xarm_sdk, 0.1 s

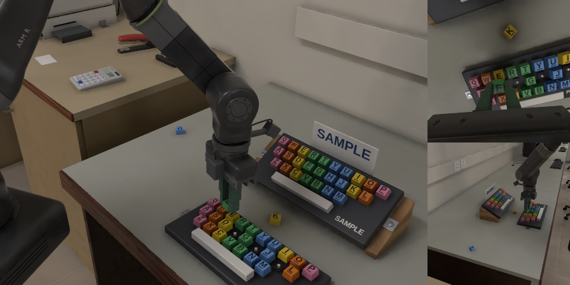R 296 -418 72, 0 0 -100, -61 -79 -1, 20. Base. Camera -381 -640 654, 79 30 -53, 35 -94 0
arm.set_servo_cartesian([296.4, -418.0, 71.9, -179.7, 0.1, -37.8])
arm.set_gripper_position(157)
base.move(0.0, 0.0, 0.0)

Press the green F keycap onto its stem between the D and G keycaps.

arm.set_servo_cartesian([268.8, -437.3, 62.7, -180.0, -0.2, -29.3])
arm.set_gripper_position(3)
